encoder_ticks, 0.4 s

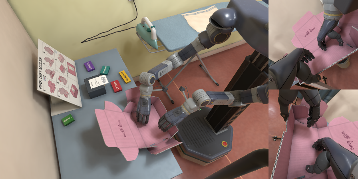R joints 23 42 -47 75 51 -73 -37, 557 -69 17, 4 -2 -100, 49 87 0, 67, tips 15 7 124, 21 88 125, 4 89 125, -12 90 122, -27 91 109. L joints 90 -28 -108 108 -36 -65 7, 482 37 60, 22 0 -97, -97 0 -22, 61, tips 15 -9 125, 21 -84 125, 4 -84 125, -13 -84 122, -27 -87 109. Torso joints 543. Base. Camera 774 357 954, -20 -55 -81, -92 38 -3
2309,2527,1510,2905,2626,1217,1623,67,15,7,124,21,88,125,4,89,125,-12,90,122,-27,91,109,3071,1726,820,3279,1640,1310,2129,61,15,-9,125,21,-84,125,4,-84,125,-13,-84,122,-27,-87,109,543,0,0,2048

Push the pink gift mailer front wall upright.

2303,2527,1503,2891,2616,1216,1625,69,15,6,125,21,89,126,4,89,125,-12,90,122,-27,91,109,3248,1534,816,3144,1588,1251,1967,49,16,-10,124,21,-85,125,4,-84,125,-13,-84,122,-27,-87,109,542,0,0,2048
